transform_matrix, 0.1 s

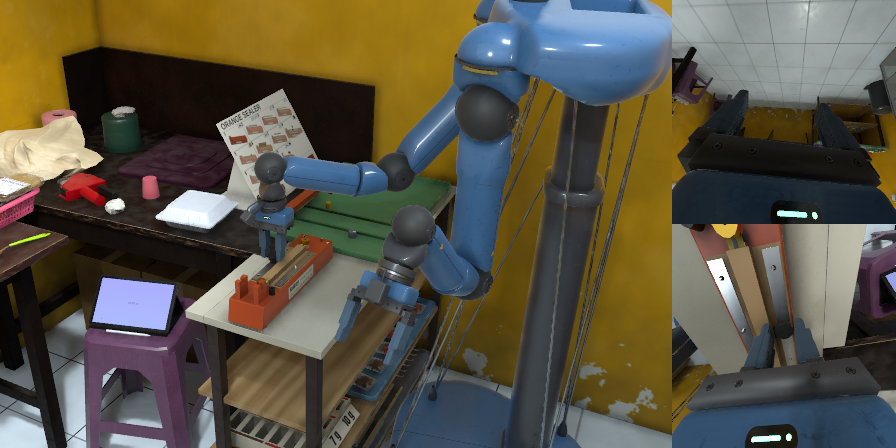R 554 96 93, 0 0 -100, 99 -16 0, 31. L 227 544 198, 23 52 -82, -91 41 0, 94. Base. Camera 44 1523 932, 21 -87 -45, -97 -25 2
right matrix: 0.163 0.987 -0.005 0.554 0.987 -0.163 -0.003 0.096 -0.004 -0.004 -1.000 0.093; gripper: 0.031
left matrix: -0.335 -0.913 0.233 0.227 -0.754 0.408 0.515 0.544 -0.565 -0.003 -0.825 0.198; gripper: 0.094
base: 0.000 0.000 0.000

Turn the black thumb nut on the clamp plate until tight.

right matrix: -0.306 0.952 -0.003 0.553 0.952 0.306 -0.005 0.095 -0.004 -0.005 -1.000 0.093
left matrix: -0.335 -0.913 0.233 0.227 -0.754 0.408 0.515 0.543 -0.565 -0.003 -0.825 0.198
